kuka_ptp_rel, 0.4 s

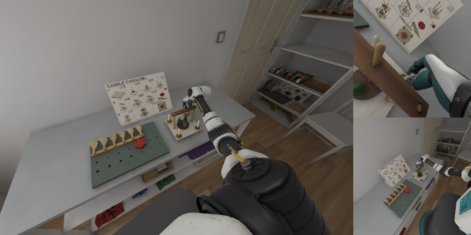R joints 35 37 62 45 -66 -26, 562 -515 77, -1 -1 -100, 99 12 -1, 7, tips 15 35 124, 24 56 126, 6 57 126, -10 43 56, -22 42 51. Torso joints 361. Base. Head -36 45. Camera 72 -53 683, 56 -41 -72, -59 -81 1

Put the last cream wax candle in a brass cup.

PTP_REL {A1 -0.33, A2 1.00, A3 3.01, A4 0.24, A5 -2.12, A6 1.88}
GRIP(26.9)
SET_thumb({thumb_x -0.1, thumb_y -9.8, thumb_z -0.1})
SET_index({index_x 0.1, index_y 13.6, index_z 0.2})
SET_middle({middle_x 0.0, middle_y 11.7, middle_z 0.4})
SET_ring({ring_x 0.1, ring_y -2.9, ring_z 2.8})
SET_little({little_x 0.7, little_y -3.0, little_z 3.1})
